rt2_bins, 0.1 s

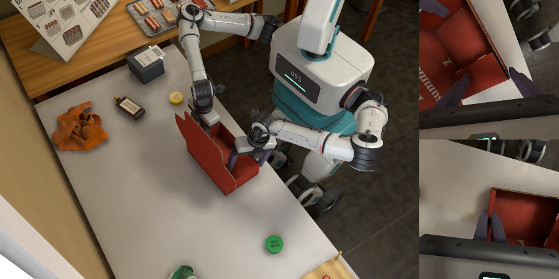R 449 -134 49, 0 -1 -100, 3 100 -1, 8. L 430 72 72, 13 -13 -98, -90 40 -17, 104. Base. Camera 959 613 1388, -32 -45 -84, -78 62 -3

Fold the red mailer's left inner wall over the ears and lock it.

0 128 128 128 128 128 128 255 127 127 124 132 139 128 48 128 128 128
